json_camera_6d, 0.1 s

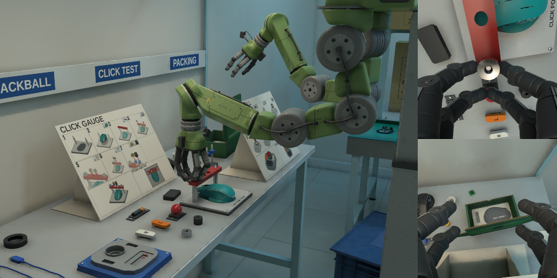R 113 -285 1870, -58 62 53, 53 -21 82, 74, tips 18 -45 146, 18 45 147, -18 45 147, -18 -45 147. L -54 115 1381, 0 97 25, 79 16 -60, 22, tips 19 20 147, 18 -19 147, -18 -7 143, -18 7 143. Base. Camera 562, 1 -97 -25
{"right": {"position": [0.113, -0.285, 1.870], "rotation": [-0.626, -0.752, 0.207, 0.525, -0.211, 0.824], "gripper": 0.074, "thumb": [0.018, -0.045, 0.146], "index": [0.018, 0.045, 0.147], "middle": [-0.018, 0.045, 0.147], "ring": [-0.018, -0.045, 0.147]}, "left": {"position": [-0.054, 0.115, 1.381], "rotation": [0.616, -0.197, 0.762, 0.787, 0.159, -0.595], "gripper": 0.022, "thumb": [0.019, 0.020, 0.147], "index": [0.018, -0.019, 0.147], "middle": [-0.018, -0.007, 0.143], "ring": [-0.018, 0.007, 0.143]}, "base": [0.000, 0.000, 0.000]}

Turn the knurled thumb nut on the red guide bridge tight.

{"right": {"position": [0.114, -0.285, 1.871], "rotation": [-0.626, -0.752, 0.206, 0.525, -0.212, 0.824], "gripper": 0.075, "thumb": [0.018, -0.045, 0.146], "index": [0.018, 0.045, 0.147], "middle": [-0.018, 0.045, 0.147], "ring": [-0.018, -0.045, 0.147]}, "left": {"position": [-0.060, 0.113, 1.389], "rotation": [0.925, -0.091, 0.370, 0.381, 0.237, -0.894], "gripper": 0.007, "thumb": [0.019, 0.010, 0.144], "index": [0.018, -0.008, 0.143], "middle": [-0.018, -0.007, 0.143], "ring": [-0.018, 0.007, 0.142]}, "base": [0.000, 0.000, 0.000]}
